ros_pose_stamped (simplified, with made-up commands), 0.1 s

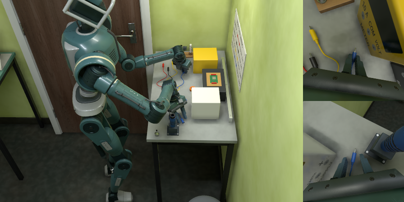R 449 -164 18, 24 -37 -89, -84 -54 -1, 38. L 548 243 15, 24 25 -94, 72 -69 0, 11. Base. Camera 204 -1385 1376, 5 72 -70, 99 -13 -6
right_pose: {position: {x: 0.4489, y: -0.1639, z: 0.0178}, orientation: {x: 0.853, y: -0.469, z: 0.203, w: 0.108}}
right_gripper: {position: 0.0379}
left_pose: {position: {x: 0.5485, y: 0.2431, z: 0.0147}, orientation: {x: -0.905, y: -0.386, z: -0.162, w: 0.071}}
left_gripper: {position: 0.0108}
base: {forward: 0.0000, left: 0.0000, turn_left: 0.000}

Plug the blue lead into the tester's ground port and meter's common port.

right_pose: {position: {x: 0.4489, y: -0.1639, z: 0.0308}, orientation: {x: 0.853, y: -0.469, z: 0.202, w: 0.108}}
left_pose: {position: {x: 0.5483, y: 0.2432, z: 0.0138}, orientation: {x: -0.906, y: -0.386, z: -0.161, w: 0.072}}
left_gripper: {position: 0.0003}
base: {forward: -0.0001, left: -0.0001, turn_left: 0.000}
